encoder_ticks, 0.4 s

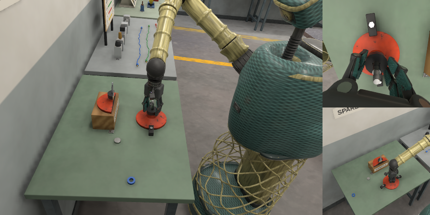R joints 132 34 46 124 -69 -59 14, 592 -110 70, 1 0 -100, 83 -56 0, 54. Torso joints 531. Base. Camera 788 780 790, -21 -76 -61, -98 19 9
3546,2440,2575,3459,1266,1373,2212,54,531,0,0,2048

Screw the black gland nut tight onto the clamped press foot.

3602,2390,2504,3463,1311,1439,2736,45,529,0,0,2048
